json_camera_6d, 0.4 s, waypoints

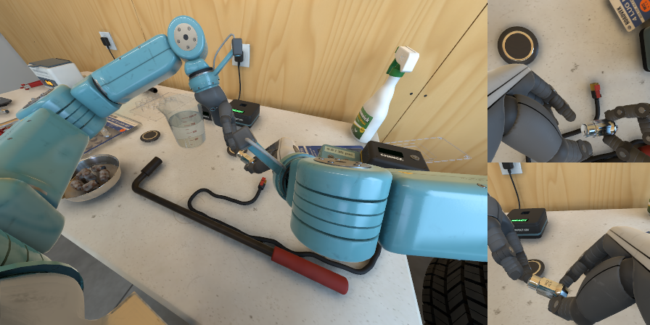R 22 1 351, -57 20 80, 61 -56 56, 6, tips 15 32 124, 16 61 125, 7 45 63. L -21 -35 369, 29 92 -25, -14 -22 -97, 17, tips 15 -24 125, 15 -69 125, 7 -44 75. Base. Head 30 45. Camera 361, 0 -71 -71
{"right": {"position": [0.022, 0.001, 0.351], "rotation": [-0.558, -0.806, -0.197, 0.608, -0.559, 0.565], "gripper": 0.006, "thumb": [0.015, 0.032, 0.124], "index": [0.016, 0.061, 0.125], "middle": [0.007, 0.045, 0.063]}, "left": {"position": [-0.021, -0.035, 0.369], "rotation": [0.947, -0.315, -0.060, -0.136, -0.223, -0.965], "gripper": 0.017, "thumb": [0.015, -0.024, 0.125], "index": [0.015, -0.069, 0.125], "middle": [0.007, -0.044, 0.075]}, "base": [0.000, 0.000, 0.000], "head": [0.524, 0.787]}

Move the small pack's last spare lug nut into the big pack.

{"right": {"position": [0.022, 0.001, 0.351], "rotation": [-0.558, -0.806, -0.197, 0.608, -0.559, 0.564], "gripper": 0.000, "thumb": [0.017, 0.049, 0.119], "index": [0.018, 0.045, 0.120], "middle": [0.006, 0.044, 0.063]}, "left": {"position": [-0.011, -0.022, 0.365], "rotation": [0.950, -0.308, -0.060, -0.134, -0.224, -0.965], "gripper": 0.007, "thumb": [0.015, -0.031, 0.124], "index": [0.015, -0.063, 0.125], "middle": [0.007, -0.044, 0.075]}, "base": [0.000, 0.000, 0.000], "head": [0.522, 0.787]}
